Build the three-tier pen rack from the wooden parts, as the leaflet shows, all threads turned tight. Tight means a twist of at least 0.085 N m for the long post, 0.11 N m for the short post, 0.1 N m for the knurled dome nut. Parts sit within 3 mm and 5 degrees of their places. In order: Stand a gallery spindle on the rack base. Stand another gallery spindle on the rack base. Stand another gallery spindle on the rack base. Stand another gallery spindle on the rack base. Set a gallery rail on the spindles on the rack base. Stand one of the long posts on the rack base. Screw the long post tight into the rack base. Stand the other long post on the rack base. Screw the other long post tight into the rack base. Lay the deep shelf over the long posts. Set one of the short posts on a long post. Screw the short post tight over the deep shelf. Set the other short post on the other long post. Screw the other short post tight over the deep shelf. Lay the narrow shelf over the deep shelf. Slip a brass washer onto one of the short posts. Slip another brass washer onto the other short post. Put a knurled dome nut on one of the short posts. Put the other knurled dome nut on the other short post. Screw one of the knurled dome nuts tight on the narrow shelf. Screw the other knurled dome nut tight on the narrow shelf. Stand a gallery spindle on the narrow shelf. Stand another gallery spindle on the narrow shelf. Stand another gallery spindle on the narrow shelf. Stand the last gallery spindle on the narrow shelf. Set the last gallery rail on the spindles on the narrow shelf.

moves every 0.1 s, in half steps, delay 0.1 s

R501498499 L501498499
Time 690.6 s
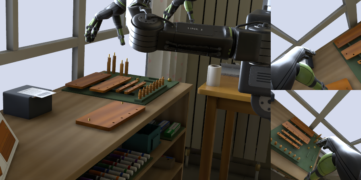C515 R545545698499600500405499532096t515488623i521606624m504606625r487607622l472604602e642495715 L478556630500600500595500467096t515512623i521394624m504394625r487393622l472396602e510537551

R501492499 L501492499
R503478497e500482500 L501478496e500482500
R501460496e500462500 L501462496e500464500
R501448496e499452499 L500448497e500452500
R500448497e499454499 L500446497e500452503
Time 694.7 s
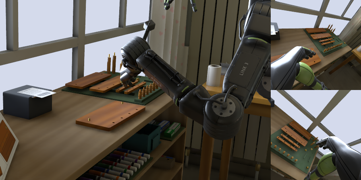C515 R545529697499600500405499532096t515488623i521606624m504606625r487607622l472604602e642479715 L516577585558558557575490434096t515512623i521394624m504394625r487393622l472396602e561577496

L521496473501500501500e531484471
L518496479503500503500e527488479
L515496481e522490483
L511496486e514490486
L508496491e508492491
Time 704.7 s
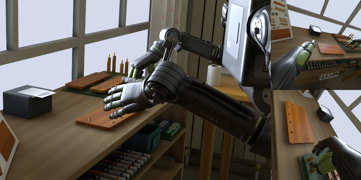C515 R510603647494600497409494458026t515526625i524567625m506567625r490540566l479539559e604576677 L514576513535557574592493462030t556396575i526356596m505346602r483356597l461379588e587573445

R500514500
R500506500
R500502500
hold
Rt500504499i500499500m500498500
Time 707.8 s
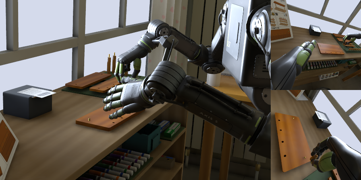C515 R494593626494600498405494469004t515537624i524557626m506556624r490542557l478541551e574580675 L514576513535557574592493462030t556396575i526356596m505346602r483356597l461379588e587573445

R457492404499514501500t501508498i499494498
R464498403500512500500i499493498m500497499
R475502400501512501500
R483508397500514503500
R498514397499514501500
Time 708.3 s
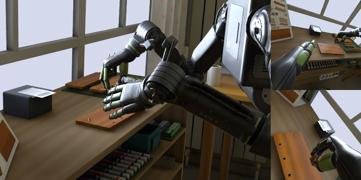C515 R485593599493600499402493481004t515537624i524557626m506555625r490543556l478542551e553588653 L513576513535557574592493462030t556396575i526356596m505346602r483356597l461379588e587573445

R509518400500512500500
R518522408500512500500
R522524421499512501500
R519528446
R511532477500502500500
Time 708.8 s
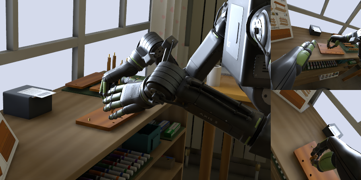C515 R489599576493600499401493492004t515537624i524557626m506555625r490543556l478542551e550594634 L514576513535557574592493462030t556396575i526356596m505346602r483356597l461379588e587573445

R504524496
hold
R501500501
hold
hold
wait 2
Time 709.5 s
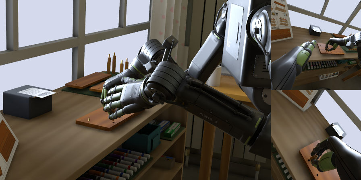C515 R489603576494600500401493492004t515537624i524557626m506555625r490543556l478542551e552595634 L514576513535557574592493462030t556396575i526356596m505346602r483356597l461379588e587573445

R501498504
hold
hold
R503502503492500500500
R506506503484500499500
R506506503487500499500
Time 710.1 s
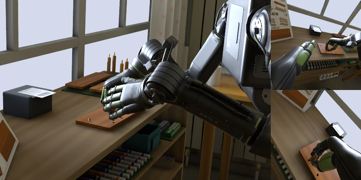C515 R490603576494600494401494492004t515537624i524557626m506555625r490543556l478542551e554596636 L513576513535557574592493462030t556396575i526356596m505346602r483356597l461379588e587573445

hold
R501502501
R501504501t502508497i498493497m500498499
R501504501
R501502501
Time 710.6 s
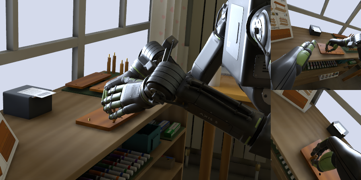C515 R490605576494599492401493492004t515537624i524556625m506555625r490543556l478542551e556596636 L514576513535557574592493462030t556396575i526356596m505346602r483356597l461379588e587573445

R501502501
hold
hold
R500496503
R500494503
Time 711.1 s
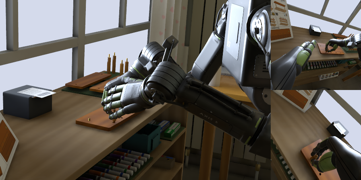C515 R490605576494599492401493492004t515537624i524557625m506555625r490543556l478542551e556596636 L514576513535557574592493462030t556396575i526356596m505346602r483356597l461379588e587573445

R500494500503500500500
R500496500504500501500
R500498500504500501500
hold
R501500501
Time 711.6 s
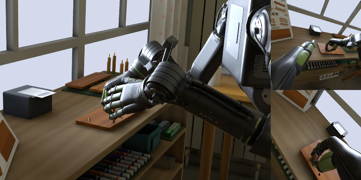C515 R489604575494600495401493492004t515537624i524557625m506554625r490543556l478542551e555596635 L514576513535557574592493462030t556396575i526356596m505346602r483356597l461379588e587573445

R500504503
hold
R501504501
R501502501
hold
